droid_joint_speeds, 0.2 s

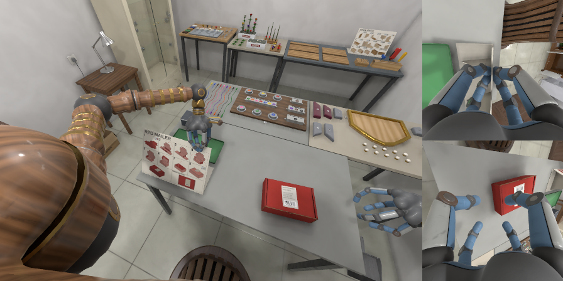R joints 87 72 -98 94 102 -84 -40, 536 -498 219, -7 50 -86, 72 62 31, 80, tips 0 -50 179, 50 0 179, 0 50 179, -50 0 179. L joints 54 78 -100 94 104 -95 91, 571 271 251, -47 -19 -86, -53 -72 45, 2, tips 0 10 178, 12 -1 177, 2 -12 178, -10 0 178. Torso joints 512. Base. Camera 109 26 932, 60 23 -77, 36 -93 0

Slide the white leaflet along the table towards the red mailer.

[0.00, 0.00, 0.00, 0.00, 0.00, 0.00, 0.00, 0.59, 0.000, 0.000, 0.000, 0.000, 0.000, 0.000, 0.000, 0.000, 0.000, 0.000, 0.000, 0.000, -0.20, -0.02, 0.00, 0.07, 0.00, 0.05, 0.21, 1.00, 0.000, 0.000, 0.000, 0.000, 0.000, 0.000, 0.000, 0.000, 0.000, 0.000, 0.000, 0.000, 0.002, 0.000, 0.000, 0.00]
